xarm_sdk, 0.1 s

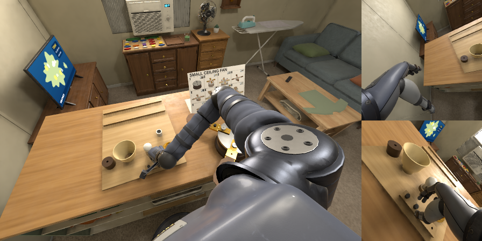R 420 -141 58, 0 0 -100, 100 -2 0, 28, tips 15 25 125, 24 69 126, 6 68 125, -10 40 66, -22 39 60. L 379 331 484, 0 0 -100, -100 0 0, 96, tips 15 12 123, 21 -106 124, 4 -106 125, -13 -107 122, -28 -104 102. Base. Head -40 50. Camera 109 -50 761, 49 -41 -77, -64 -77 0
right.set_servo_cartesian([419.8, -141.4, 57.8, 179.9, 0.0, 89.1])
right.set_gripper_position(252)
right.move_thumb(15.0, 24.9, 124.6)
right.move_index(24.0, 68.5, 125.5)
right.move_middle(6.4, 68.2, 125.1)
right.move_ring(-10.2, 40.1, 65.7)
right.move_little(-21.6, 39.2, 59.8)
left.set_servo_cartesian([378.9, 331.3, 483.7, 180.0, 0.0, -90.0])
left.set_gripper_position(850)
left.move_thumb(15.0, 12.0, 123.1)
left.move_index(21.1, -105.7, 124.2)
left.move_middle(4.0, -106.2, 125.3)
left.move_ring(-12.5, -106.9, 121.5)
left.move_little(-28.1, -104.4, 102.2)
base.move(0.0, 0.0, 0.0)
head.move(-39.8, 50.4)

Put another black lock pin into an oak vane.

right.set_servo_cartesian([419.2, -141.4, 53.0, 179.9, 0.1, 89.0])
right.set_gripper_position(249)
right.move_thumb(14.9, 24.8, 124.6)
right.move_middle(6.4, 68.3, 125.1)
right.move_ring(-10.3, 40.0, 65.7)
right.move_little(-21.7, 39.5, 59.1)
left.set_servo_cartesian([378.9, 331.7, 483.6, 180.0, 0.0, -90.0])
